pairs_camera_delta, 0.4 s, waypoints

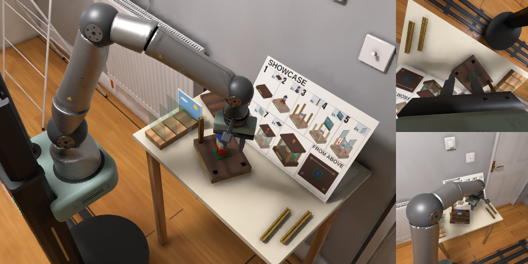R 102 43 1140, 1 64 77, -97 -17 16, 34. Camera 1850, 1 -69 -72

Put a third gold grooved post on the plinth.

position x=+51 y=+99 z=-30 rotation rx=+19.6 ry=+14.7 rz=+5.2
